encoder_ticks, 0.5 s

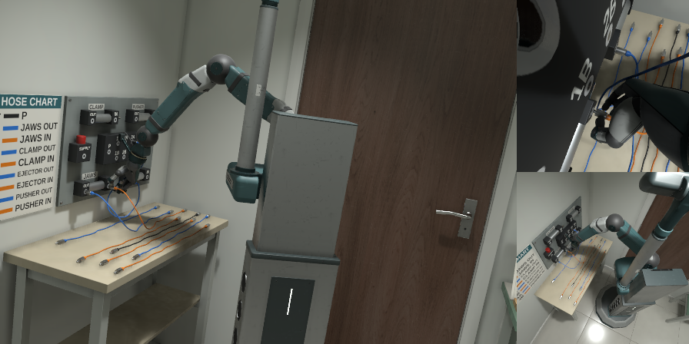R joints -64 51 93 16 113, 316 578 138, -28 69 -67, 62 -41 -67, 7, tips 17 30 107, 18 63 108, 6 42 70. Torso joints 746. Base. Camera -1550 427 602, 97 -19 -18, -17 -97 15
1322,2628,3105,2233,3337,7,17,30,107,18,63,108,6,42,70,746,0,0,2048

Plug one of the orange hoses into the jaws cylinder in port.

1322,2613,3140,2213,3337,6,18,31,107,18,62,108,6,43,73,746,0,0,2048
